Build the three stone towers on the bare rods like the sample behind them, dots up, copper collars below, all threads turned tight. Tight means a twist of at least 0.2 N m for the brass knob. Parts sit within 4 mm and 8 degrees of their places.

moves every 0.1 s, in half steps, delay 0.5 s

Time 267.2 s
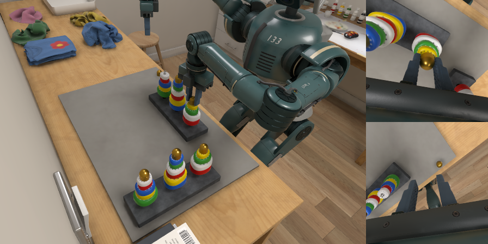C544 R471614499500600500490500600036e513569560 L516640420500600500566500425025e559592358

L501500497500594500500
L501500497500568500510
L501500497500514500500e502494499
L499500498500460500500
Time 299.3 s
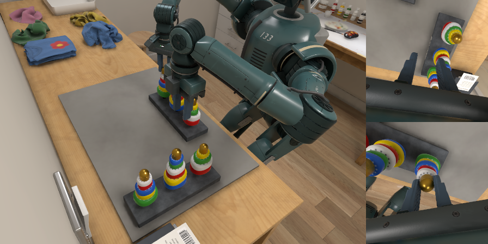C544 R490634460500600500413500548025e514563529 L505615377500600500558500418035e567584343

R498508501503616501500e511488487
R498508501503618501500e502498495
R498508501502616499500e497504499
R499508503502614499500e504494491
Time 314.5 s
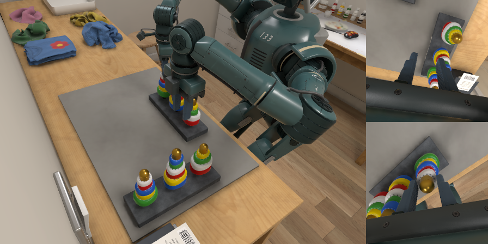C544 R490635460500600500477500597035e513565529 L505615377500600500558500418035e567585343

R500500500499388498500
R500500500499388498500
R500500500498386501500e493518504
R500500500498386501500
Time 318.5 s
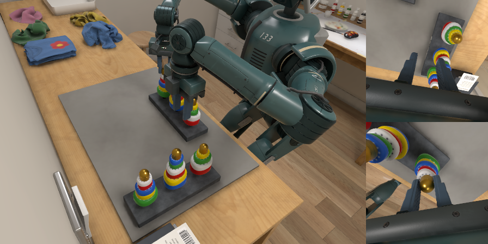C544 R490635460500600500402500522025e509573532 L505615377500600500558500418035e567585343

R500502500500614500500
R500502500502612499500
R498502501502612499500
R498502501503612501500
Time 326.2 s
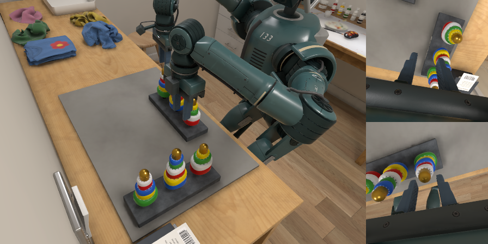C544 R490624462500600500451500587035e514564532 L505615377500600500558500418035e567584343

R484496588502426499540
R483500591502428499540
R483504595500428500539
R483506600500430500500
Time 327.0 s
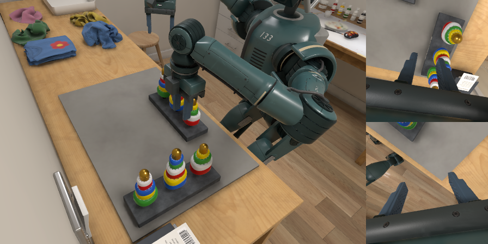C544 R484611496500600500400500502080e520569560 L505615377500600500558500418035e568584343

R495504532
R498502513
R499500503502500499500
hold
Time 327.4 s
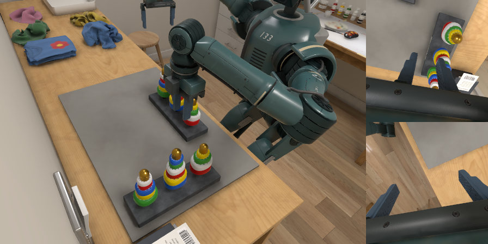C544 R480613517500600500409500459110e526576573 L505615377500600500558500418035e568584343

hold
L500500500500500500540
L500500500500500500540
L500500500500500500540
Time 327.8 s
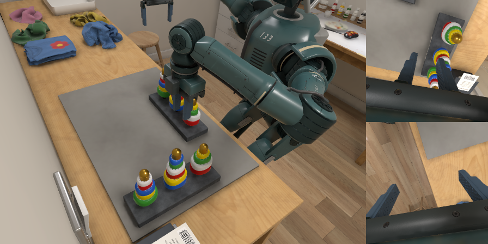C544 R479614526499600500413499451110e529579578 L505615377500600500558500418035e567584343

L500500500500500500540
L500500500500500500540
L500500500500500500540
L500500500500500500536
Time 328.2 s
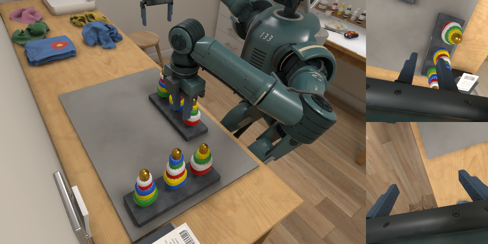C544 R479614526500600500413500451110e529579577 L505615377500600500558500418038e567584343

hold
hold
hold
hold
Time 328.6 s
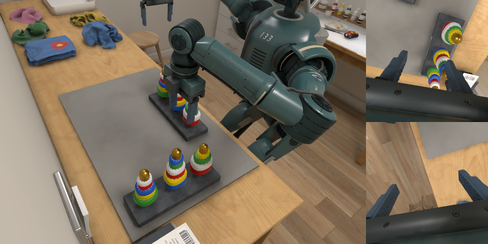C544 R479614526500600500413500451110e529579577 L505615377500600500558500418074e567584343

hold
hold
hold
hold
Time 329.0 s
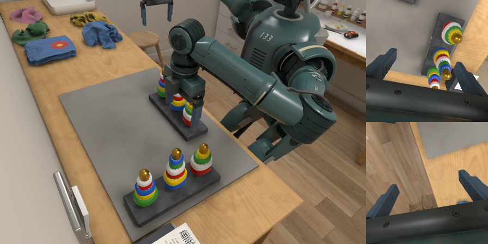C544 R479614526500600500413500451110e529579577 L505615377500600500558500418110e567584343

hold
hold
hold
hold
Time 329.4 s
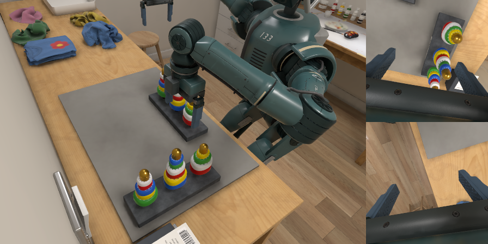C544 R479614526500600500413500451110e529579577 L505615377500600500558500418110e567584343

hold
hold
hold
hold
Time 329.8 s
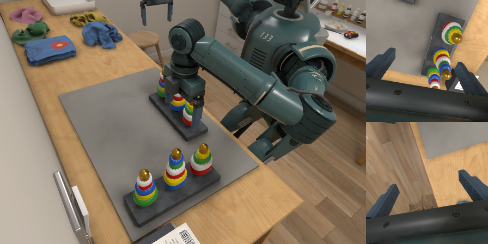C544 R479614526500600500413500451110e529579577 L505615377500600500558500418110e567584343

done
